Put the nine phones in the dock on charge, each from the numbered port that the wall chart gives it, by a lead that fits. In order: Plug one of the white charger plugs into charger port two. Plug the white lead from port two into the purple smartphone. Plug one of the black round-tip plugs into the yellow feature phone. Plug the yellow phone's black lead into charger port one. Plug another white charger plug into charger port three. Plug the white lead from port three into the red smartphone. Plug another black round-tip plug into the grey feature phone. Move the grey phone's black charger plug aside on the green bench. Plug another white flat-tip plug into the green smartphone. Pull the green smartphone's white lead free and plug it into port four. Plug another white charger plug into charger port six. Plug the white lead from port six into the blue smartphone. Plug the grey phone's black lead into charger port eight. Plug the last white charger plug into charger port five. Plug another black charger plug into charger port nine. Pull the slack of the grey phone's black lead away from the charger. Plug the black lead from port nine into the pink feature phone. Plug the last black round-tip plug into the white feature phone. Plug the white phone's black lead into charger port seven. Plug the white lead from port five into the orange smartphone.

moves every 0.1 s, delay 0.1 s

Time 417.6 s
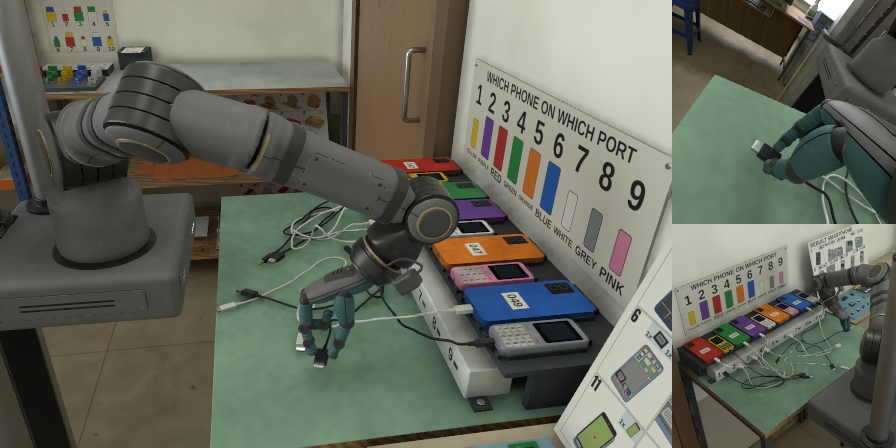C527 R498618381494597476401497516006t513526605i513550606m506537557e455545386

R499516495500498500500
R499516496500498500500
R499515496t500504499i500495499
Rt500501500i500498500
R500506499t500499500i500501500
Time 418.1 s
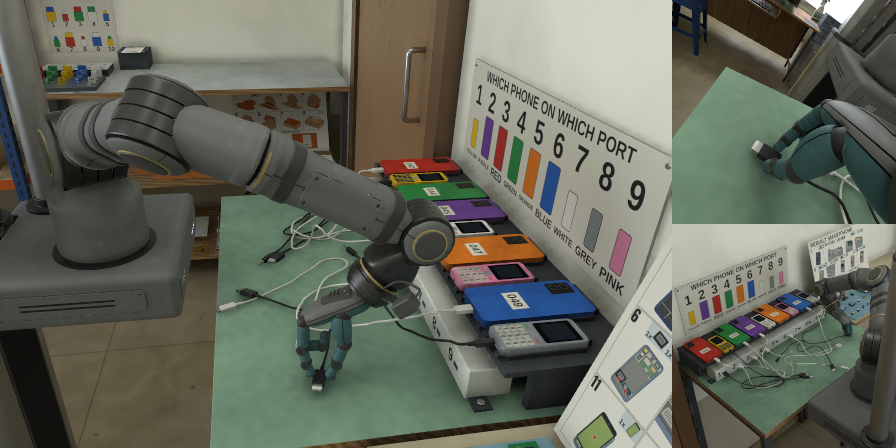C527 R497625379494597476401497514006t512526605i513551606m506537557e456549385

Rt500499500
Rt500498500i500502500
R500500500t500497500i500503500
Rt500494500i500507500m500500501
Rt500488499i500511499m500500502
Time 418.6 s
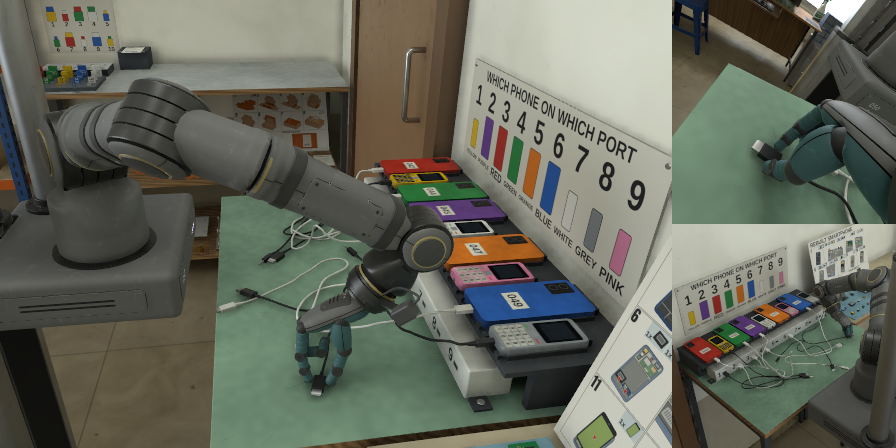C527 R497626379494597476401497513009t512524605i513553606m506537557e456549385

Rt500487499
Rt500489499m500499504
Rt500499500
Rt500503500
Rt500505500m500500501
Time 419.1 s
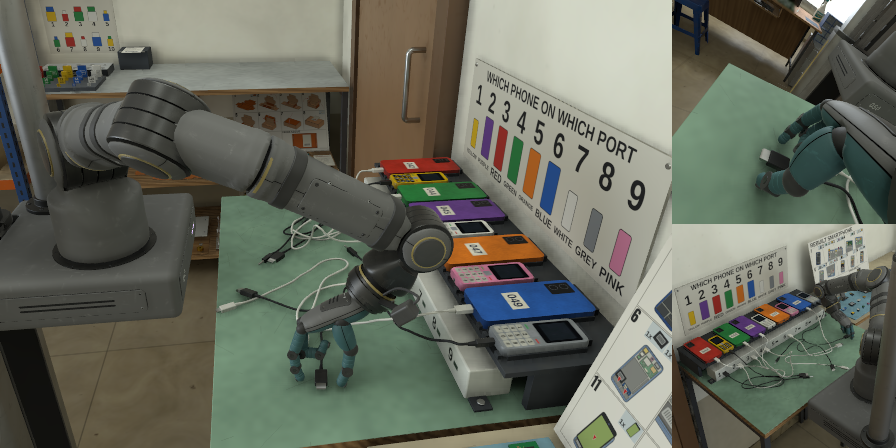C527 R497626379494597476401497513026t512511604i513564605m506536561e456549385

hold
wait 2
R500499500
R500493500
R500486501499500500500
R501480506496499500500
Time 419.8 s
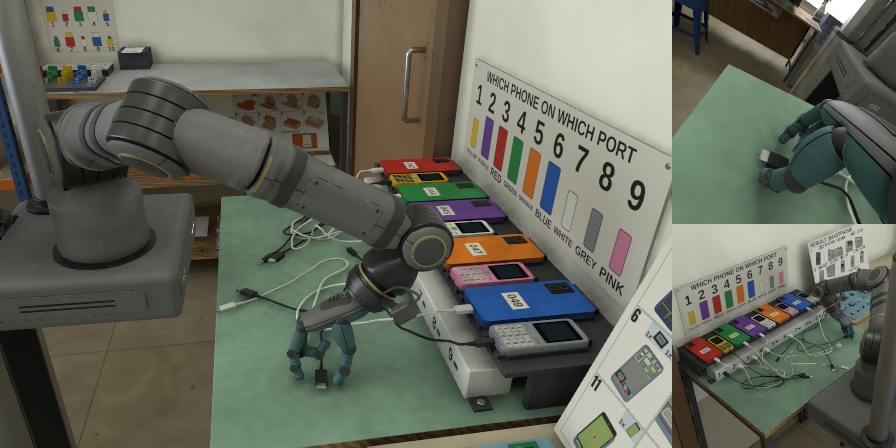C527 R497624379494597476401497513022t513515604i513564605m506536562e455548385

R501477510492499500500
R502477514490499499500
R502479514489500499500
R501485510492500500500
hold
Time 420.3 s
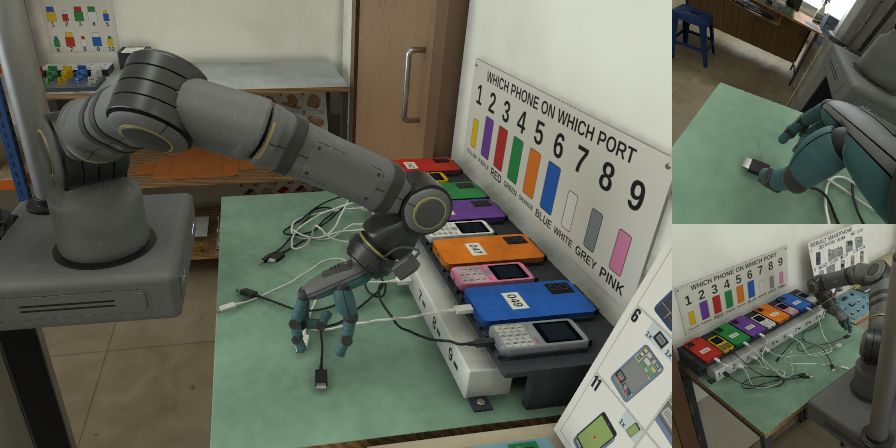C527 R498615383495593464401500513022t513515604i513564605m506536562e456542389

hold
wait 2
Rt500499500i499501500
Rt500494501i499507501
Rt500485502i500516501
Rt500479500i500521499
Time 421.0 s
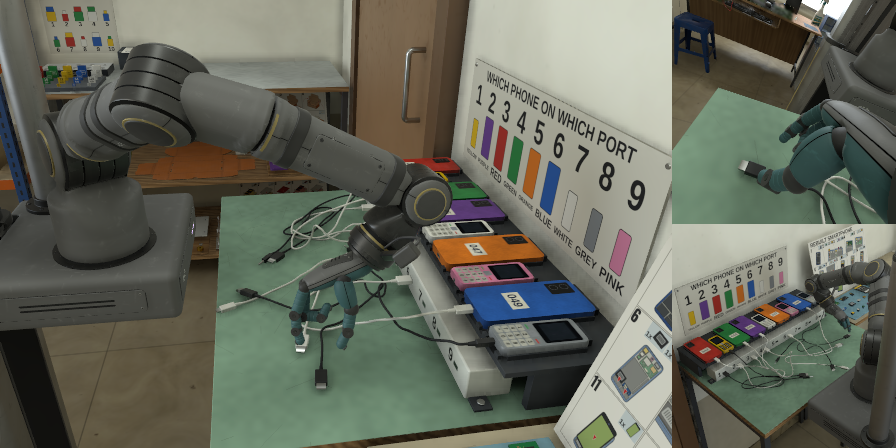C527 R498615383495593463401500513033t512508606i512572607m506536562e456541390

Rt501481497i501517497
hold
Rt500494498
hold
hold
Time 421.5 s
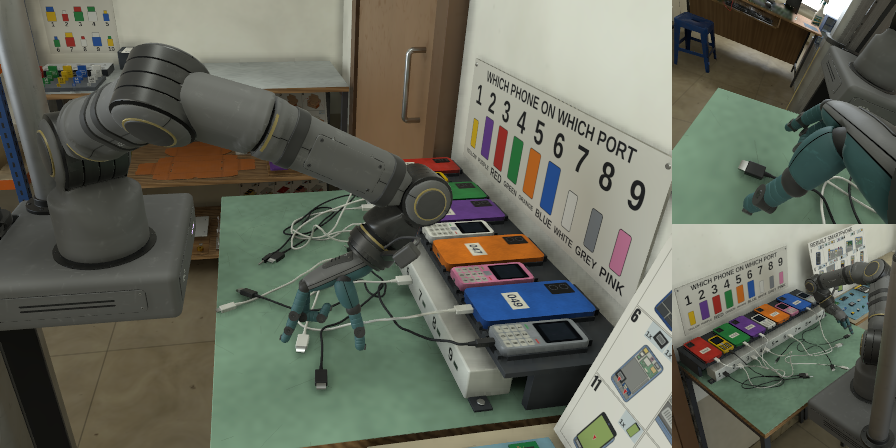C527 R498615383495593463401500513059t513489603i513585605m506536562e456541390

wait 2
R501500501t500508501i499496500
Rt500512497i499491494
R501501501500501500500t500515491i500490490
R501501501500502500500t500513488i501492488
R501501502t501511490i501492490
R501502502500502500500t501511495i501490495
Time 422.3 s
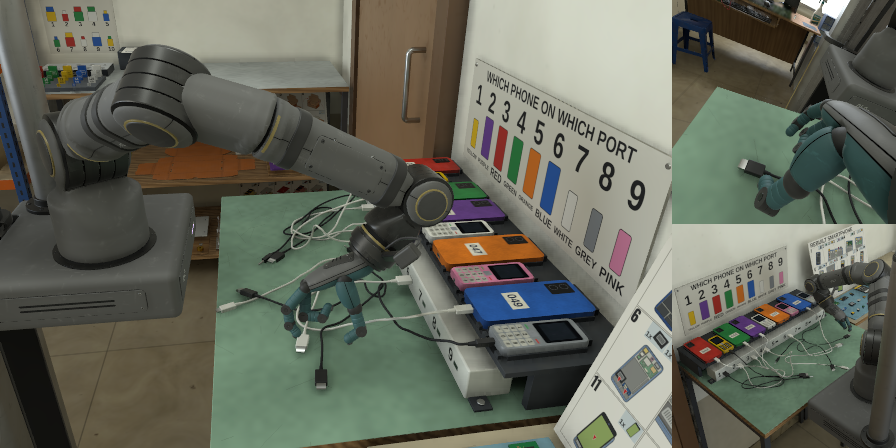C527 R498615383494593463401500514031t513509593i513570594m506536562e456542390

R500502502500502500500t501509498i501490498
R500502502500503500500t500505499i500494499
R501502503500503500500i500496499
R501502503500503500500
R501502502
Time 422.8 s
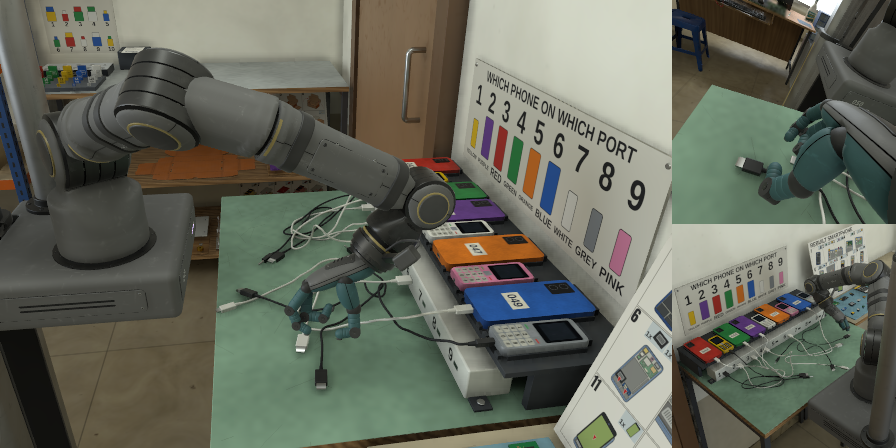C527 R498616385493593463402500518018t514518590i514560591m506536562e457543390

R501502501500502500500t500502500i500499500
R501501501t500500499i500499500
Rt501504499i501495499m500500499
R500500501t501500500i500499500m500500501
Rt501505500i501496499m500500499
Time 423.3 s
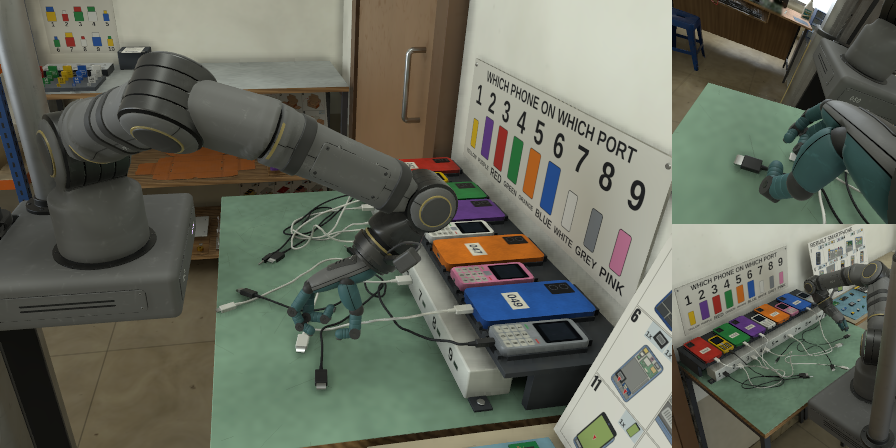C527 R498616385492593463402500519014t514520590i515556591m506536562e457543390

Rt500500501i500503501m500500501
hold
Ri499503501
hold
hold
R499506497500495500500
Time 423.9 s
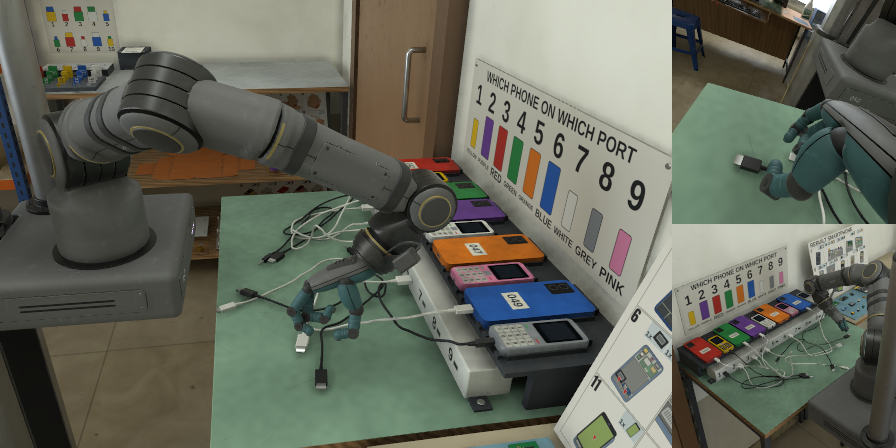C527 R498617385492593463402500519015t514520591i514559592m506536562e457543390

R499513494500490500500
R498520491500485500500
R498523490500483500500
R498523492500485499500
R498520494500489499500
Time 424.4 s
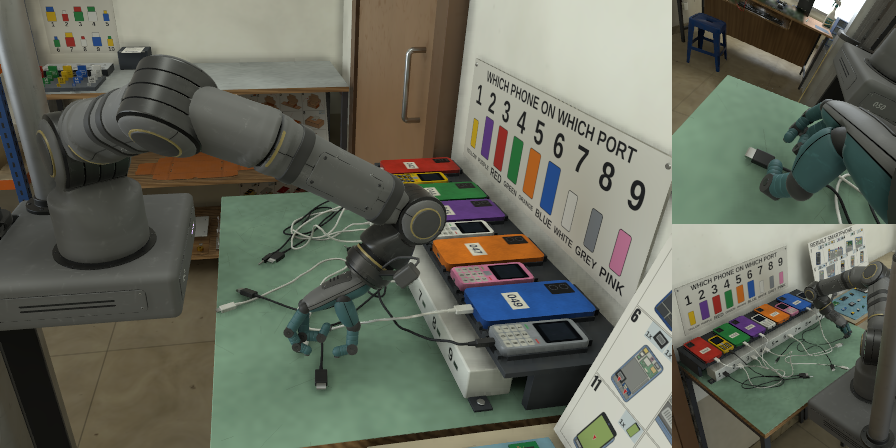C527 R498624382499593463400500501015t514520591i514559592m506536562e457544389

R499518497e501508496
R499515498500497500500e502510496
R500511499
hold
hold
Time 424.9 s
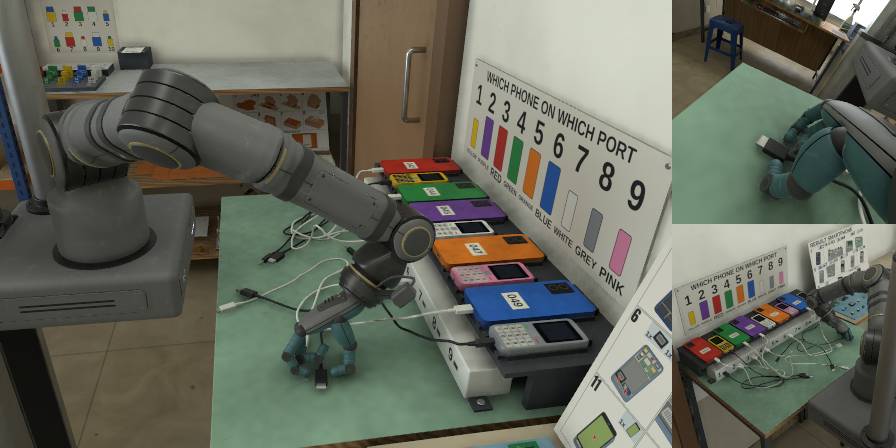C527 R498629381502593463400500496015t514520591i514559591m506536562e458547388

Rt500503500i500497500
Rt500505500i500495500
hold
Ri501495500
R500500500i501495500
Rt500502500i501495500
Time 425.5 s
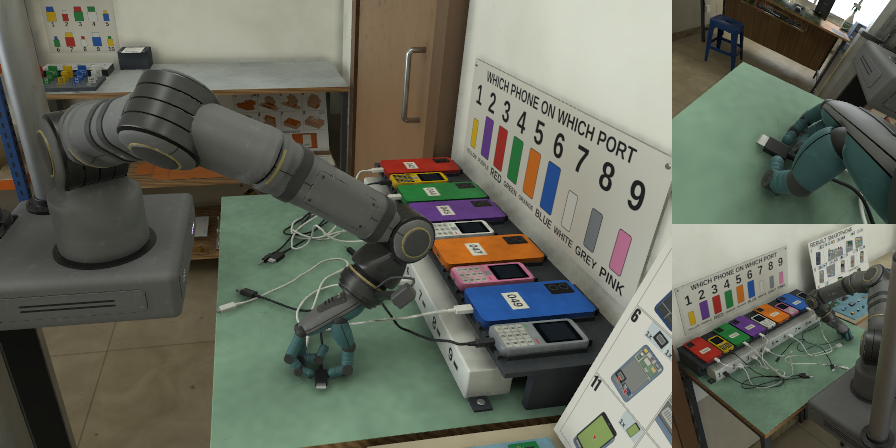C527 R498630381502593463400500496007t515524590i515553591m506536562e458547388

Rt500501500i500497500
Rt500500499i500499499m500500499
Rt499502498i500498498m500500497
hold
Rt500502500i500498500m500500497
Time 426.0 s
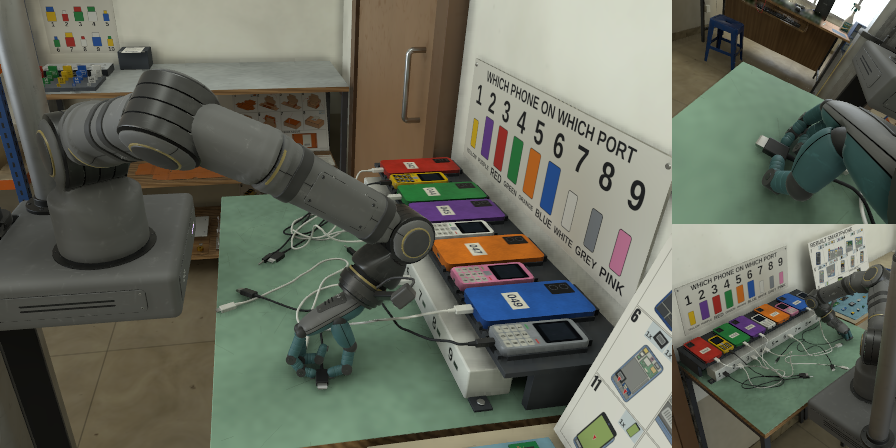C527 R498630381502593463400500496006t514525589i515551591m506536560e458547388

hold
Rm500500498
hold
hold
R500490501t501503499i501496498m500501499
R501480502500498500500t501504499i501495498m500500498
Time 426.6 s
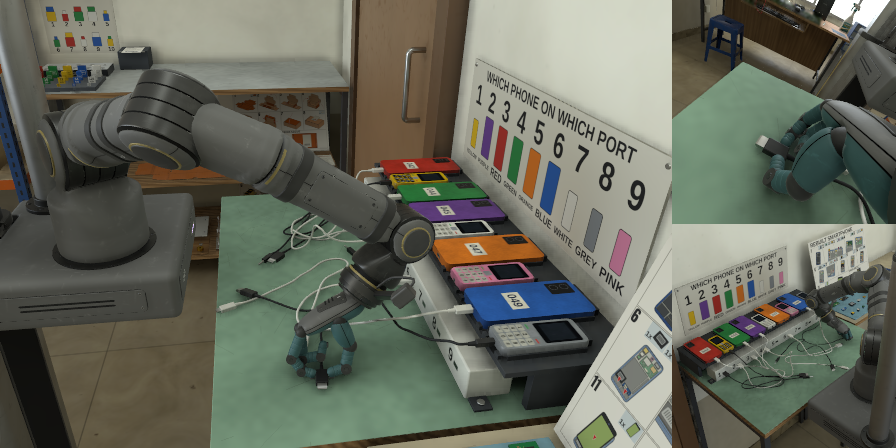C527 R498630381502593463400500496006t515525590i515550592m506536557e458547388

R501474507500494500500t500505498i501494497m500500497
R502474512500489500500i501495498
R503478517500483500500
R504481521500479501500m500501498
R505483523500477501500
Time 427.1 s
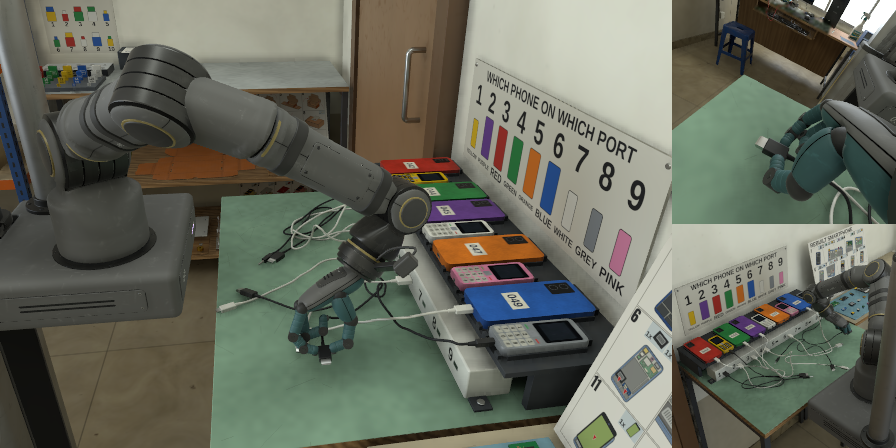C527 R498621384506593463401501486005t515525590i515550592m506536554e456541390

R505485523500476500500
R504488521500476500500
R503492518500476500500t501506498i501493497e494488505
R502495515500476500500t501507497i501492496
R502498513500476500500t501505498i501495497
